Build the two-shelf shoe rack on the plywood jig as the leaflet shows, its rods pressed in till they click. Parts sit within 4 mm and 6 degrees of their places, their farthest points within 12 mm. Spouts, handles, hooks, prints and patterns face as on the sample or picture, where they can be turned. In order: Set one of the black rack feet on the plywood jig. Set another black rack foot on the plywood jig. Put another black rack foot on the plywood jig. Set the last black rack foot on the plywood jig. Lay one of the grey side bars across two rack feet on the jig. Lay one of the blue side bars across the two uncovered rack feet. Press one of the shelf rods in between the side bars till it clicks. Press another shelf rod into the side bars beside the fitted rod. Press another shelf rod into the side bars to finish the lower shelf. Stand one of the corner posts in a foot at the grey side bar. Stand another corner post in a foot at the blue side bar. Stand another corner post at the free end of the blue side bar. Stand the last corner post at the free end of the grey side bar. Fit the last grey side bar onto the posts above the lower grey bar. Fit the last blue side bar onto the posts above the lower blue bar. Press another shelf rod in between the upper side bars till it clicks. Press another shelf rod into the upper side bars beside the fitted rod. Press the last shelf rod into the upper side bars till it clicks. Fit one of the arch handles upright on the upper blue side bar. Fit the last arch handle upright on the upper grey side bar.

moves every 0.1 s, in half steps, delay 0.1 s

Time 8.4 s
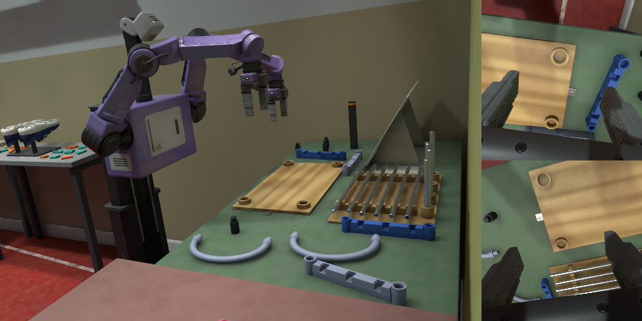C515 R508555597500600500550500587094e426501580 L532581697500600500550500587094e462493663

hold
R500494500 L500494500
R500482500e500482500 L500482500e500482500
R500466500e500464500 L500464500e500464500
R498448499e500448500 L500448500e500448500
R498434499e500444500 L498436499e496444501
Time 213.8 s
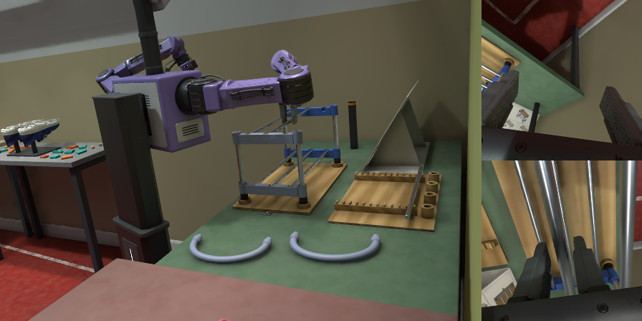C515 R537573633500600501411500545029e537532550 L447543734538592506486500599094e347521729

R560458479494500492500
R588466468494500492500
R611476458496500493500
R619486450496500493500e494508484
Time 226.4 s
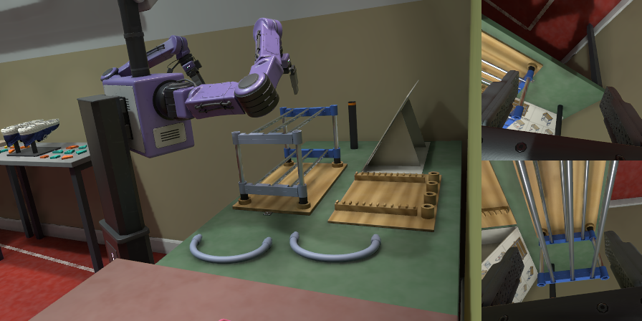C515 R526543597516592536409499541094e493530501 L455543714539592498505500600094e356520727

L499500502 B445504426
B446504425
B448504429
B452503436
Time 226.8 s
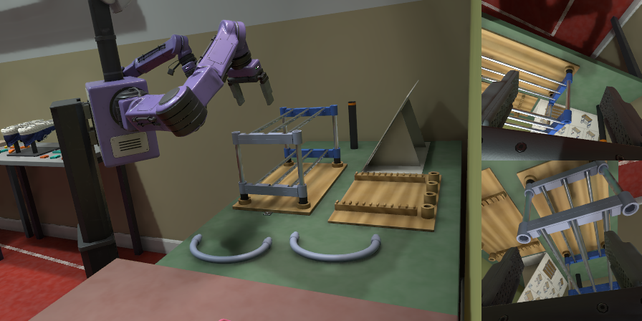C515 R504543564522592532418500558094e459530478 L458543691538592491524500597094e363520724

B457503444
L500502506 B465502454
B474501465
B484501479
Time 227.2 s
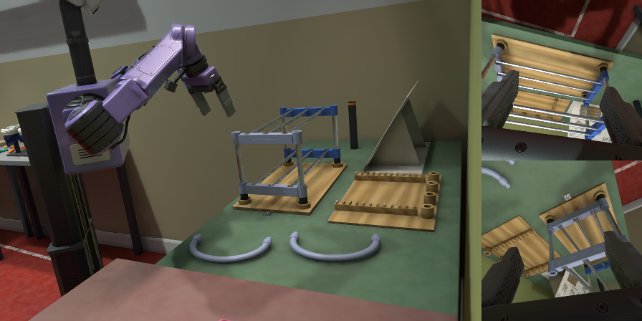C515 R477542535528592528431500572094e415530459 L455542669535592484542500591094e369520720

R507504504 L505504504 B493501490
L505504504 B499501495
R507502504 B501501491
B501501483
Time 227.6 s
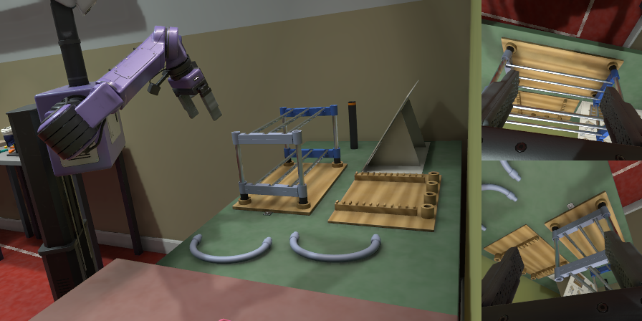C515 R473543532529592527433500574094e411530458 L455542667535592483544500590094e369520719

R498498499 L498498499 B501501475
B501501470
R497500497 L501498496 B501501464
B502501459
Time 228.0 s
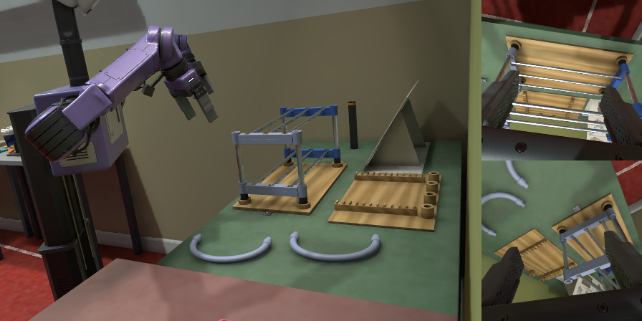C515 R470543525530592525438500578094e404530455 L460543661534592481550500587094e378520718

B502501453
R501500498 B502501447
B502501442
B502501438
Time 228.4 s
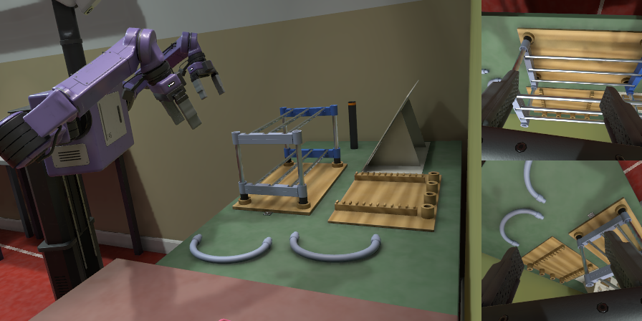C515 R460543508534592519451500587094e380530449 L472543644530592475563500578094e403520712

B503501434
B503501430
B503501426
L501500498 B503501422
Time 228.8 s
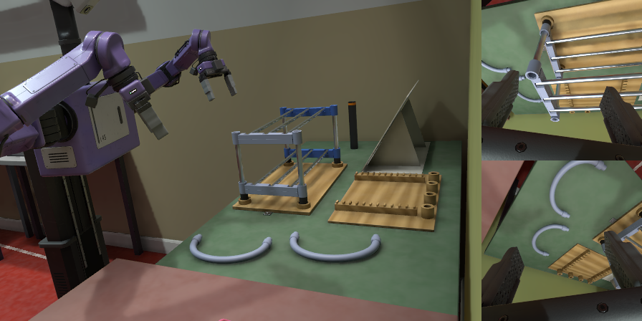C515 R446543492537592513467500594094e360530448 L481543623525592471576500565094e423520704

B503501420
B504501417
R498500499 B504501415
B504501413
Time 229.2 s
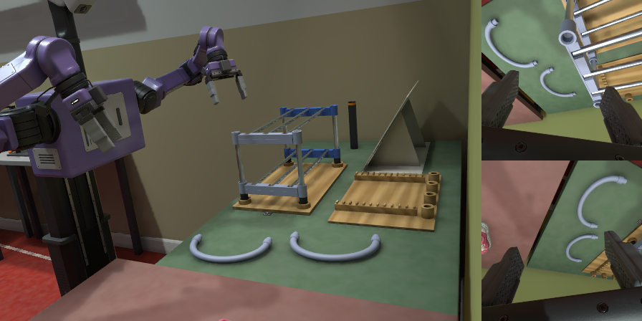C515 R423543474539592504490500599094e329530451 L488543593518592466589500546094e450520686

B504501413
B504501413
B504501413
B504501413
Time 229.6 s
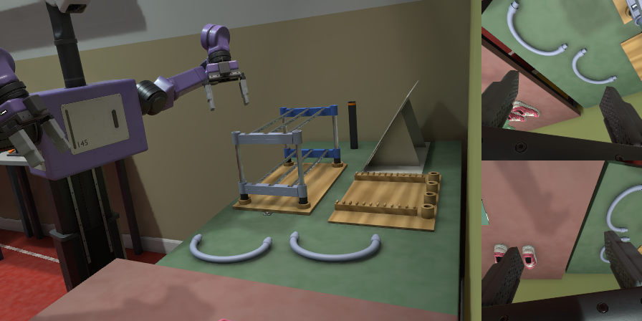C515 R394543461539592494516500599094e297530463 L487543559508592462598500522094e474520659

B504501415
B504501417
B504501420
B503501422
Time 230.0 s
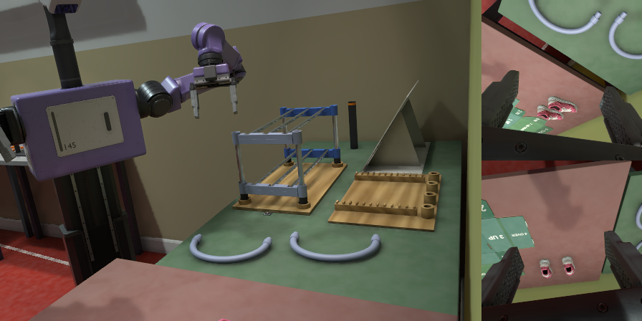C515 R359543456536592484542500591094e264530488 L477543525498592461600500494094e493520620

B503501425
L499500502 B504501430
B504501434
B503501438
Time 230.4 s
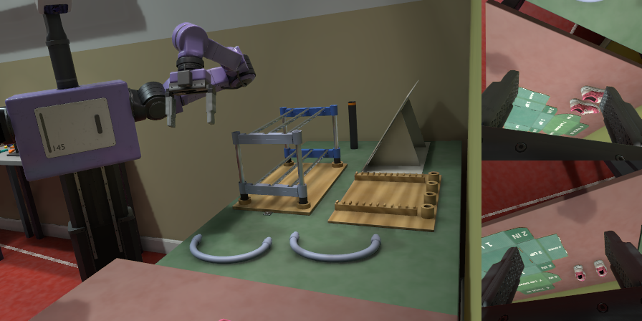C515 R335543459532592477559500581094e251530505 L464543503490592463597500475094e498520598

B503501443
B503501449
B503502454
R502500501 L501500502 B502502461
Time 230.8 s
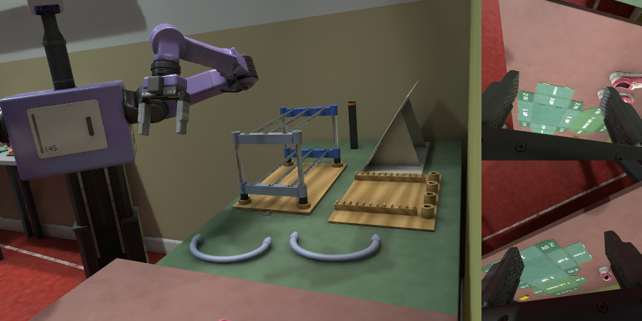C515 R313543465527592472573500568094e238530529 L447543485483592465590500457094e499520569

B502502467
B502502474
B502502480
R502500499 L502500501 B502502487
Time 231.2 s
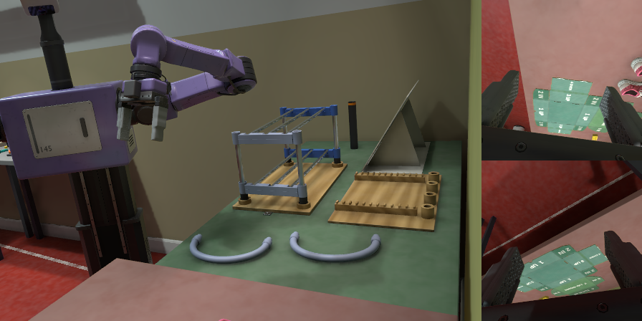C515 R303543470524592469579500561094e234530537 L439543478480592467586500449094e498520559

B502502493
hold
L502500501
hold
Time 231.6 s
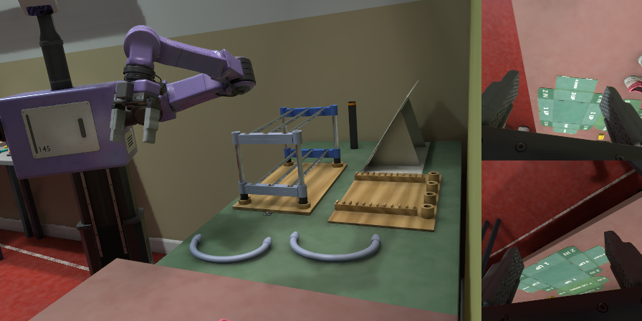C515 R300543471524592469581500559094e233530540 L436543476479592467585500447094e497520556

hold
hold
hold
L514510502505514497460 B500500500
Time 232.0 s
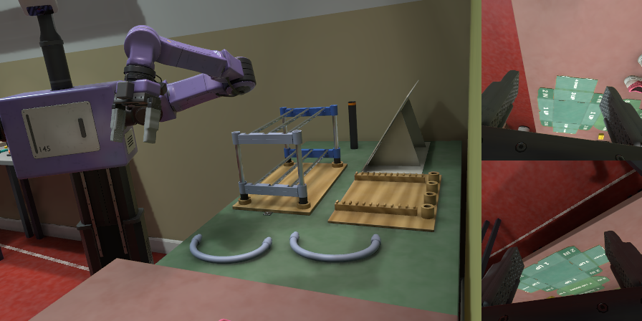C515 R300543471523592469581500559094e233530540 L436543476479592467585500447094e497520556

L532524505509528496460
L562542507514538494468
L585558509517540492500
L604570508517540492500
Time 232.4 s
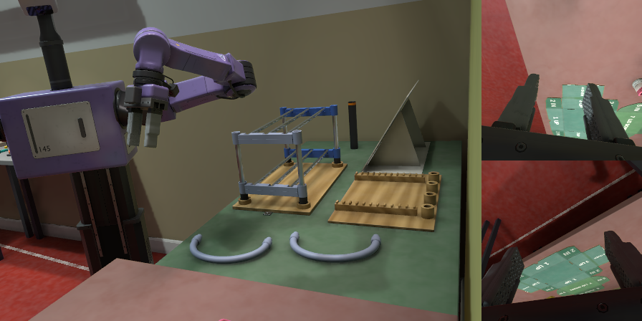C515 R300543471524592469581500559094e233530540 L445548477477595477574501432050e498524557

L612574508517540490500
L618576509515540490500
L617576511513538489500
L619576512511538489500
